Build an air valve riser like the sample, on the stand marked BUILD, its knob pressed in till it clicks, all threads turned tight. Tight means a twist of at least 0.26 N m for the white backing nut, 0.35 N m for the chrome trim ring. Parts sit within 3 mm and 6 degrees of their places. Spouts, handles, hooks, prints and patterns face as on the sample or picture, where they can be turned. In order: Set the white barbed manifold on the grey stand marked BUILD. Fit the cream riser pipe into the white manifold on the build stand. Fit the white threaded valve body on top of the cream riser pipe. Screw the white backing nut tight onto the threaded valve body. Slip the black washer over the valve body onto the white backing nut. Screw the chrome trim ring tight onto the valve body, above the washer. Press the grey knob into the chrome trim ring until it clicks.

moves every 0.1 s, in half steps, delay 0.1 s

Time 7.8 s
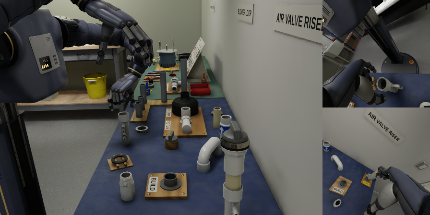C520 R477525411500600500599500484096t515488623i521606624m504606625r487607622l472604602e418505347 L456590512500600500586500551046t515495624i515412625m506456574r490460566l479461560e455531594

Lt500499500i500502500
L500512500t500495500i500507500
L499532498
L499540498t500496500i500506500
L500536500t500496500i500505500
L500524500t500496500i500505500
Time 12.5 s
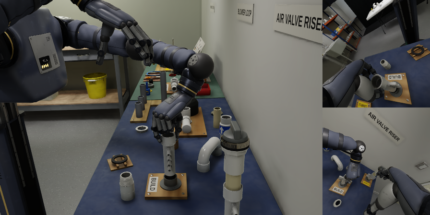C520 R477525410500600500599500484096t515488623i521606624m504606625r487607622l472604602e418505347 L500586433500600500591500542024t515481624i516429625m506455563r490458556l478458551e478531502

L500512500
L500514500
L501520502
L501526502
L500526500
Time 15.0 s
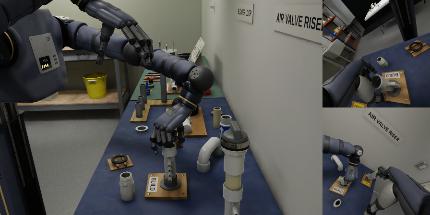C520 R477525411500600500599500484096t515488623i521606624m504606625r487607622l472604602e418505347 L500595433500600499592500540041t515492624i515415625m506457573r490459563l479462557e476535499

L500496500m500500501r500500502
L500492500l500499501
L500482500l500499501
L500470500
L500462500l500500501e509476510
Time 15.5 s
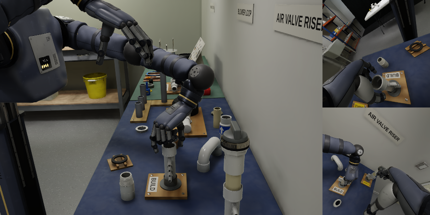C520 R477525410500600500599500484096t515488623i521606624m504606625r487607622l472604602e418505347 L500593433500600499592500540041t515492624i515415625m506457574r490459566l479461559e476535499

L502456506500498500500
L515460531500488500500
L529466558501476502500
L542478581501462502500
L548488592500452500500e522496627
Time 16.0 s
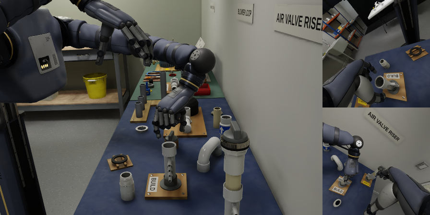C520 R477525410500600500599500484096t515488623i521606624m504606625r487607622l472604602e418505347 L504582441500600500586500551041t515492624i515415625m506457574r490459566l478461559e482530517

L551494598500448500500
L551496598500448500500
L549500596500446500500
L549504596500446500500
L551504596500448500500e480496595
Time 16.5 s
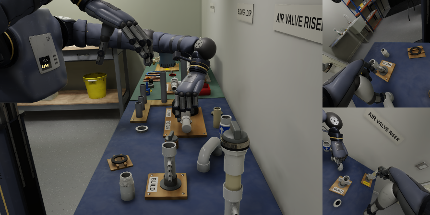C520 R477525410500600500599500484096t515488623i521606624m504606625r487607622l472604602e418505347 L517581465501600500556500583041t515492624i515415625m506457574r490459566l478461559e483530543

L551506596500448500500e476494588
L551506596500446500500e473496581
L551508596500446500500e471498573
L551510596500448500500e471496565
L549514596500448500500e469500559
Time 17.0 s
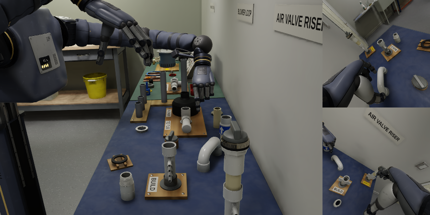C520 R477525411500600500599500484096t515488623i521606624m504606625r487607622l472604602e418505347 L530582491500600500508500600041t515492624i515415625m506457574r490459566l478461559e477530566

L549516596500446500500e471498552
L551518596500446500500e475498543
L550520594500448500500e477496536
L548524592502448499500
L548526592502446499500
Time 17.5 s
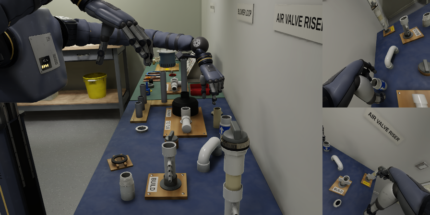C520 R477525411500600500599500484096t515488623i521606624m504606625r487607622l472604602e418505347 L545588519500600500455500589041t515492624i515415625m506457574r490459566l478461559e468529581

L547532589500446500500
L539538576500448500500
L530540560502450499500
L521536536501458498500
L511532516501470498500
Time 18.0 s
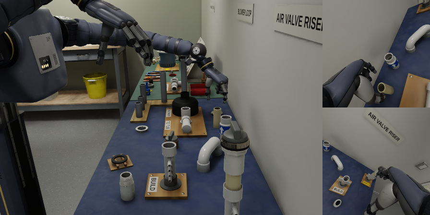C520 R477525411500600500599500484096t515488623i521606624m504606625r487607622l472604602e418505347 L556597540500600500418500558041t515492624i515415625m506457574r490459566l478461559e466531584

L504518505500484500500
L500506500500494500500
hold
hold
L500524500t500496500i500504500e506506492
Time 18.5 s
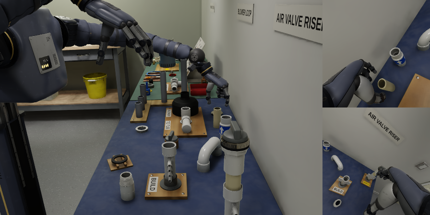C520 R477525411500600500599500484096t515488623i521606624m504606625r487607622l472604602e418505347 L557600541500600500413500549041t515492624i515415625m506457574r490459566l478461559e466531583

L499550498t500495500i500505500e508516485
L498552499i500505500
L500538500t500496500i500505500
L500522500t500496500i500505500
L500510500i500505500
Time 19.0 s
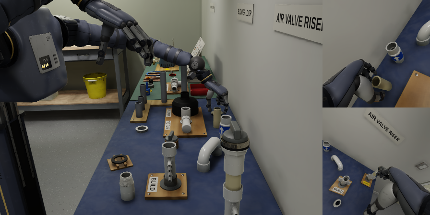C520 R477525411500600500599500484096t515488623i521606624m504606625r487607622l472604602e418505347 L557611540500600500413500549032t515486624i515422625m506457574r490459566l478461559e467536580

Lt500496500i500505500
Lt500496500i500505500
Lt500496500i500505500
Lt500496500i500505500
Lt500496500i500505500
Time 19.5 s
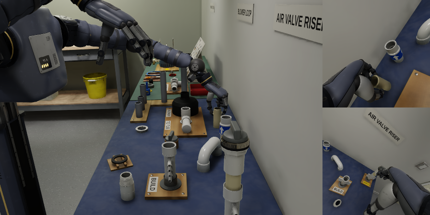C520 R477525411500600500599500484096t515488623i521606624m504606625r487607622l472604602e418505347 L557611541500600500413500549023t515481624i515429625m506457574r490459566l478461559e467536580

Lt500496500i500505500
Lt500496500i500505500
Lt499500500i500501500
Lt500495499i500505498m500500499
Lt501489498i501511497m500500497r500500497l501499498
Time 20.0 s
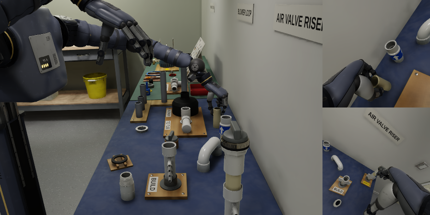C520 R477525411500600500599500484096t515488623i521606624m504606625r487607622l472604602e418505347 L557611541500600500413500549018t515478625i515433626m506457574r490459566l478461559e467536580

Lt502485497i502514496
Lm500500497r500500497l501499497
Lt501485496i502514496m500500497r500500497
Ri499500500m500493500r500499500 Lm500500497l500500498
Ri497500500m500467494r500480501l501492504 Lm500500497r500500497l500500498
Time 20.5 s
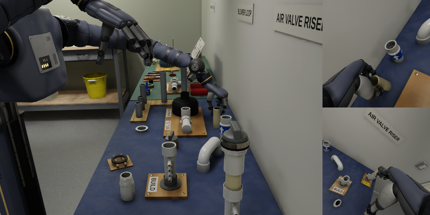C520 R477525411500600500599500484096t515488623i521606624m504606625r487607622l472604602e418505347 L557611541500600500413500549016t515477624i515435625m507456570r490459562l479460556e467536580

Ri495500500m501444473r501448487l503463506 Lm500500497r500500497l500500498
Ri495500500m502448456r502437457l507439486
Rm501471460r502457447l506445457 Lm500500497r500499497l500499498
Rr502485460l504473453
Rm501497492r501498486l501496471
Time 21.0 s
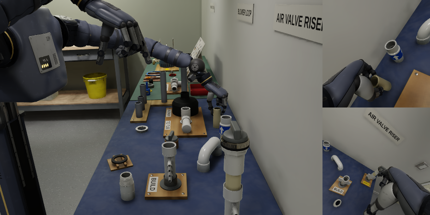C520 R477525411500600500599500484072t515488623i515605624m506544582r489540576l479539578e418505347 L557611541500600500413500549016t515477624i515435625m507456565r490459558l479459553e467536580

Rm501500494r500500498l500501491 Lm500499498r499499499l500499498
Rr500500497l501500497
Rr500500498
Rr500500498l500500499
Rr500500498
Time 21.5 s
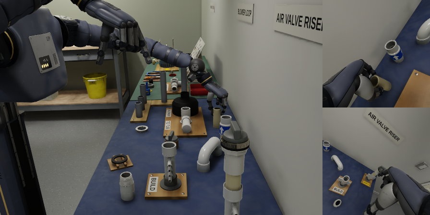C520 R477525411500600500599500484072t515488623i515605624m507544574r490540567l479539560e418505347 L557611541500600500413500549016t515477624i515435625m507455563r490458556l478458551e467536580

R500502500t500502501i500494502
R495518506500490500500t500511502i500484502 L500492500
R491542513500476500500t500512501i500484501 L499480498
R487568518500458500500t500513501 L496452495500504500500
R483584521500444500500 L495422489500508500500
R482594524502438499500 L490402480500512500500
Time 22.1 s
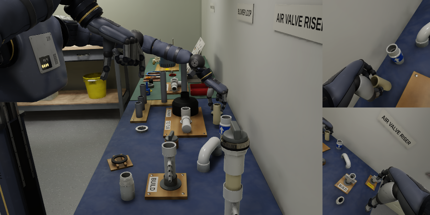C520 R475536414499600499600501506049t515502627i515588625m507544574r490540566l479539560e415510345 L556604540500600500414500551016t515477624i515435625m507455563r490458556l478458551e466534582

R482598524502436499500t500502498 L483398470500516500500e495456518
R484600523502434499500t500501500i500492500l500500499 L476404455500520500500e501458510
R488600522502436499500t500499499i500500501l501500500 L471412442501520502500e503464503
R489600520502436499500t500501500i500501500l501500500 L464420433501520502500e506470498
R488600516500436500500i500504500 L462428426500520500500t499486497r500499499e505470496
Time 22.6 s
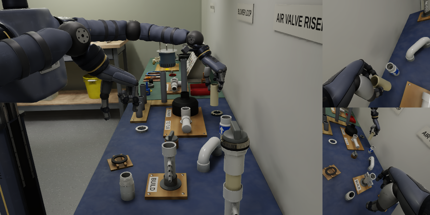C520 R471562420499600500579500562046t515504625i515586626m507544574r490540566l479539559e404521341 L550579528500600501423500564016t515476624i515435625m507455563r490458556l478458551e465523586

R489600514499436498500 L458438420498520501500
R491602513501436498500 L455446415499520502500
R493600512502436499500e532534516 L455452411501520502500
R496596509500436500500 L454458407500520500500
R497582505499436498500 L452466406498520501500t502485497
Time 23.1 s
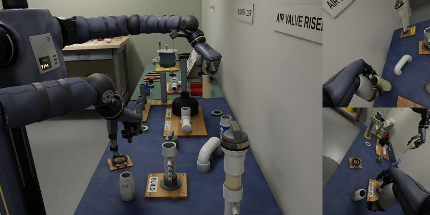C520 R468589424499600500530500595046t515505625i515588625m507544574r490540566l479539559e408531343 L539563506500600501436500577016t514477624i515435625m507455563r490457556l478458551e468517583

R497566503499436498500 L450472408498520501500
R499548502499446498500 L450476406500520500500e526484459
R499532502500460500500 L451480404500520500500e528482452
R500516500500476500500 L449484402500518500500
L449490402500518500500
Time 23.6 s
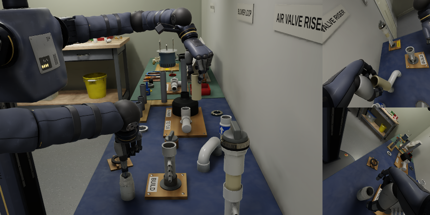C520 R468604425499600500482500598046t515505625i515588625m507544574r490540566l479539559e419540350 L524557478500600500453500588016t514476624i515435625m507455563r490457556l478458551e476513569

L449494402498520501500
L449500402499520502500e526496432
L449508404500520500500e522496433
L449514404500520500500e521504427
L450524406500520500500e518510424
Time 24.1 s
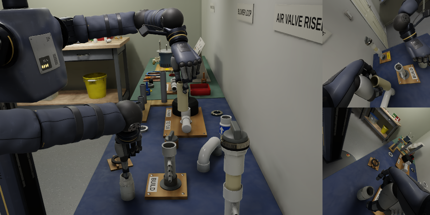C520 R468604424500600500482500598046t515505625i515588625m507544574r490540566l479539559e419539350 L510558451500600501470499595016t514476624i515435625m507455563r490457556l478458551e483512551

L453532410498520501500
L459542424498518501500
L471546444498518499500
R498500501 L482544468499516498500
L492536486500512500500
